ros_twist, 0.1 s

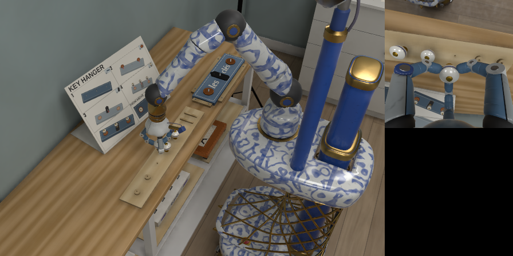R 428 266 90, 1 1 -100, 35 94 1, 31, tips 0 -23 132, 21 12 132, -20 11 131. Base. Camera -153 1157 1265, 31 -63 -71, -89 -45 1

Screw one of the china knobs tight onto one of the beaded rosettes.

twist: {linear: {x: 0.006, y: -0.235, z: 0.029}, angular: {x: -0.03, y: -0.04, z: 0.69}}
gripper: {position: 0.016}
thumb: {thumb_x: 0.000, thumb_y: 0.000, thumb_z: 0.000}
index: {index_x: 0.000, index_y: 0.000, index_z: 0.000}
middle: {middle_x: 0.000, middle_y: 0.000, middle_z: 0.000}
cmd_vel: {linear: {x: 0.000, y: 0.000}, angular: {z: 0.00}}
